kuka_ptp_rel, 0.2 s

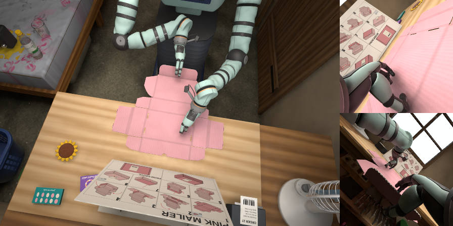R joints 61 22 -82 131 57 -163 163, 388 0 791, 41 1 -91, 91 0 41, 55, tips 13 7 105, 18 79 105, 4 71 105. L joints 57 14 -19 77 46 -88 38, 653 69 762, 0 0 -100, -94 35 0, 33, tips 13 -8 92, 13 -71 93, 5 -37 62. Torso joints 156. Base. Camera 961 2 1600, -39 -1 -92, -15 99 5

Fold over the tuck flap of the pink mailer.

R: PTP_REL {A1 1.69, A2 1.11, A3 3.17, A4 0.21, A5 5.00, A6 4.56, A7 -3.35}
R: GRIP(53.1)
R: SET_index({index_x -0.6, index_y -2.9, index_z 0.1})
L: GRIP(34.0)
